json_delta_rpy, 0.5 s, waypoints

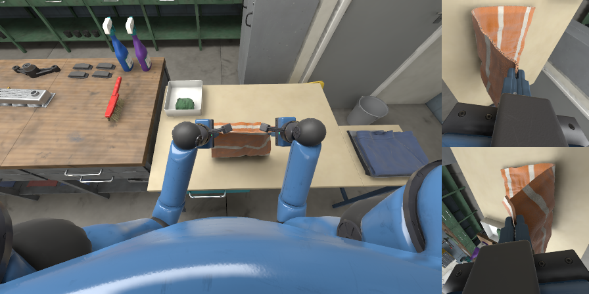R 462 -228 1052, 57 11 -81, -82 2 -57, 7. L 469 -3 1052, 54 -32 -78, 82 -2 57, 4. Base. Camera 95 -4 1616, 48 -3 -88, -6 -100 0

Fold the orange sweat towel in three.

{"right": {"position": {"x": -34.7, "y": 0.7, "z": -37.7}, "rotation": {"roll": 0.3, "pitch": 5.0, "yaw": 0.0}, "grip": 0.05}, "left": {"position": {"x": -35.1, "y": 0.7, "z": -38.1}, "rotation": {"roll": 0.3, "pitch": 5.0, "yaw": 0.0}, "grip": 0.03}, "base": {"forward": -0.2, "left": -0.1, "turn_left": 0.0}}
